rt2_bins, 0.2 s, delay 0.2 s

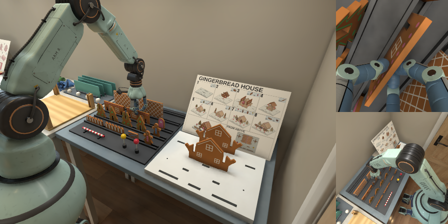R 489 -64 73, 0 0 -100, 99 -12 0, 4, tips 0 -12 146, 6 6 144, -6 6 144. Base. Camera -283 -556 573, 81 33 -49, 38 -92 1

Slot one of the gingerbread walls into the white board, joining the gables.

0 127 125 143 128 128 124 255 128 128 128 128 128 128 128 128 128 128 128 128
